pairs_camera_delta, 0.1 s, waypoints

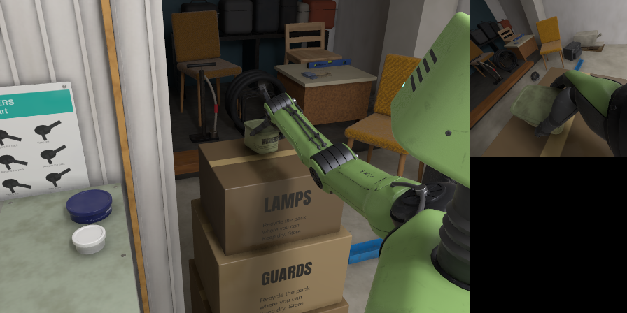R 99 -80 1303, -52 39 76, 80 -11 59, 81, tips 15 -3 125, 21 93 125, 4 94 125, -12 92 122. Camera 1483, 0 -89 -45

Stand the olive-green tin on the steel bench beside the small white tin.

position x=+1 y=-9 z=-9 rotation rx=+0.7 ry=-0.2 rz=+0.1 grip=-15 thumb thumb_x=+2 thumb_y=+36 thumb_z=+1 index index_x=-1 index_y=-24 index_z=-1 middle middle_x=+0 middle_y=-14 middle_z=-1 ring ring_x=+0 ring_y=-4 ring_z=+0
